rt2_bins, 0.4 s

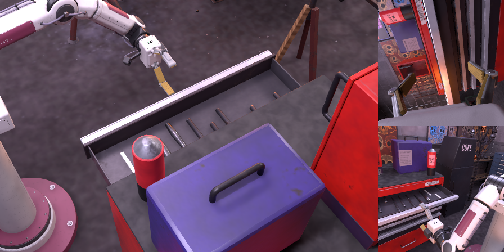R 663 -226 839, 1 -100 -8, 0 8 -100, 144. Camera 117 -1153 2061, 33 49 -81, 84 -53 2

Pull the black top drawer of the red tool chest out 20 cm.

0 128 146 134 147 127 127 0
